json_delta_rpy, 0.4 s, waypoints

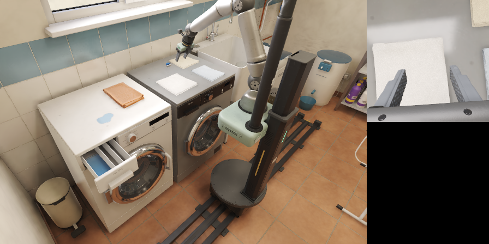R 597 44 1019, 42 -1 -91, -1 -100 0, 61. Base. Camera -443 1003 1652, 55 -53 -64, -68 -73 1

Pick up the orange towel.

{"arm": {"position": {"x": -0.5, "y": 0.0, "z": 0.5}}, "base": {"forward": -0.8, "left": 127.3, "turn_left": -0.1}}
